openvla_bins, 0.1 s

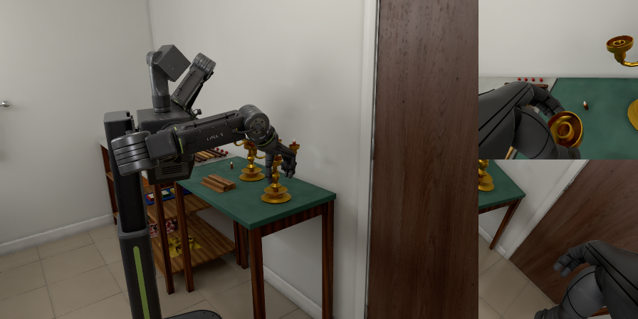R 112 48 1059, 6 96 29, 79 -22 57, 55, tips 13 5 105, 20 73 106, 5 73 105, -8 34 55, -17 33 50. L -181 -126 2007, 38 90 20, -24 30 -92, 42, tips 13 -10 105, 20 -65 105, 5 -65 105, -9 -35 47, -18 -36 43. Base. Camera 695, -6 -95 -29

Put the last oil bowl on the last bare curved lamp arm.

128 128 128 128 128 128 174 128 128 128 128 128 128 128 128 128 128 128 128 128 128 128 140 118 120 128 139 133 87 128 128 128 128 128 128 128 128 128 128 128 128 128 128 128 128 128 128
